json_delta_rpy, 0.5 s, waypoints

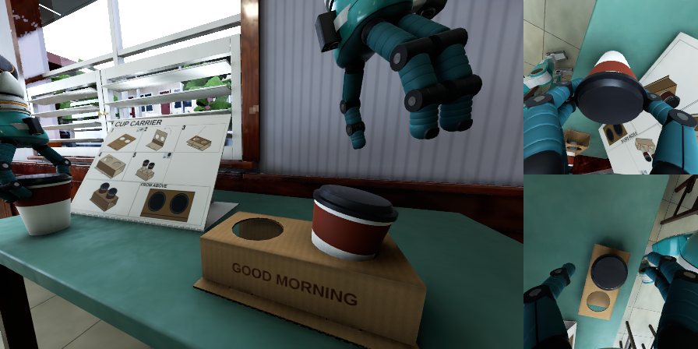R 337 -199 192, -15 -21 -97, -96 28 8, 102, tips 0 -60 145, 12 59 147, -12 59 147. L 625 333 94, -5 -26 -96, 99 -13 -2, 71, tips 0 46 145, 12 -42 147, -12 -42 147. Base. Camera 179 -22 171, 96 -23 -14, -23 -97 0

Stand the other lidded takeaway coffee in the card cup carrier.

{"right": {"position": {"x": -0.3, "y": -0.1, "z": 0.1}, "grip": 0.82, "thumb": {"thumb_x": 0.0, "thumb_y": -0.6, "thumb_z": -0.1}, "index": {"index_x": 0.0, "index_y": 0.4, "index_z": -0.1}, "middle": {"middle_x": 0.0, "middle_y": 0.7, "middle_z": -0.1}}, "left": {"position": {"x": -11.4, "y": -24.3, "z": 52.7}, "rotation": {"roll": 0.0, "pitch": -0.2, "yaw": 0.0}, "grip": 0.45, "thumb": {"thumb_x": 0.0, "thumb_y": -14.7, "thumb_z": -1.1}, "index": {"index_x": 0.0, "index_y": 15.8, "index_z": -2.0}, "middle": {"middle_x": 0.0, "middle_y": 15.9, "middle_z": -2.0}}, "base": {"forward": 0.0, "left": 0.2, "turn_left": 0.0}}
